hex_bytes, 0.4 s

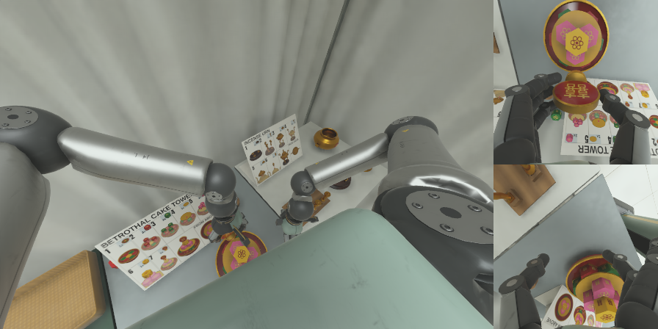R 163 714 207, -1 100 0, 12 1 -99, 83, tips 0 -51 145, 23 103 129, 0 49 147, -23 102 129. L -62 594 171, -1 100 0, -79 -1 -62, 67, tips 0 44 145, 23 -30 146, 0 -41 147, -23 -30 146. Base. Camera 886, 0 79 61, 100 0 0

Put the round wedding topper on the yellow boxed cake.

80480180180080080055C800800800800800800800800800800800800A7A7B79648027F182E95D800800800800800800800800800800800800800800800
